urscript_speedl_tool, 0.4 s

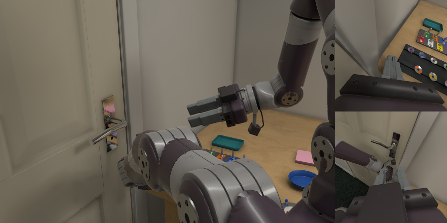R 58 318 747, -94 32 11, 0 -33 94, 34. L -48 541 838, 18 55 81, 98 0 -22, 2. Camera 560, -1 38 93, 100 2 0

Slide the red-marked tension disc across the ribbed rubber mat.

speedl(in_tool([0.000, 0.000, 0.000, 0.00, 0.00, 0.00]), a=5) # right
rq_move(164) # right
speedl(in_tool([-0.004, -0.001, -0.006, 0.00, 0.00, 0.00]), a=5) # left
rq_move(239) # left
